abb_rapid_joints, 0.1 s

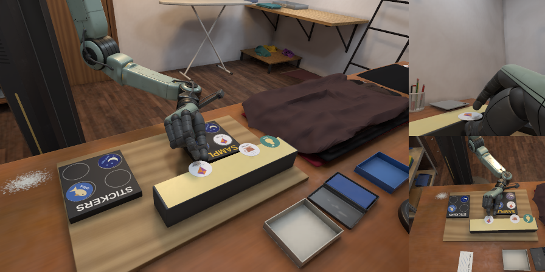R joints 25 3 79 -92 -69 134, 461 -423 89, 31 -81 -50, -51 -58 64, 12, tips 19 34 149, 21 79 151, 8 52 90, -13 49 80. Torso joints 635. Base. Camera 430 -871 457, 7 81 -58, 100 -5 6
MoveAbsJ [24.7,3.0,79.5,-92.0,-68.7,133.9], vmax, fine, tool0;
g_MoveTo 12.2;
Set_thumb [19.3,34.4,149.0];
Set_index [20.7,79.1,150.7];
Set_middle [8.0,52.2,89.9];
Set_ring [-13.5,48.6,79.9];
Set_torso [635.2];
Set_base [0.0,0.0,0.0];

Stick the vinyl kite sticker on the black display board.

MoveAbsJ [25.9,3.6,77.9,-92.5,-67.5,135.0], vmax, fine, tool0;
g_MoveTo 3.7;
Set_thumb [19.3,40.4,149.0];
Set_index [20.7,73.2,150.7];
Set_middle [8.0,52.3,89.2];
Set_ring [-13.5,48.7,79.3];
